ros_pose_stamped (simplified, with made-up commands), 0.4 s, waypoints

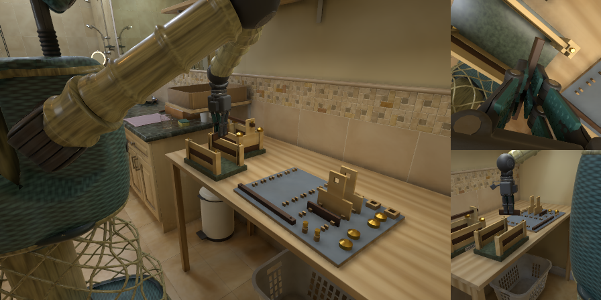R 557 105 184, 0 0 -100, 64 -76 0, 7. Base. Camera 283 -859 491, 27 89 -36, 95 -30 -3
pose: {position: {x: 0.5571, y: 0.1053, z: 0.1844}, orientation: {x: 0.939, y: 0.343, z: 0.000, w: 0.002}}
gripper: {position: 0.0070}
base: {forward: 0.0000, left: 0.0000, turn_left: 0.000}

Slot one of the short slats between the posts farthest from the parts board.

pose: {position: {x: 0.5081, y: 0.2564, z: 0.1739}, orientation: {x: 0.983, y: 0.181, z: 0.002, w: -0.001}}
gripper: {position: 0.0002}
base: {forward: 0.0001, left: 0.0000, turn_left: 0.000}
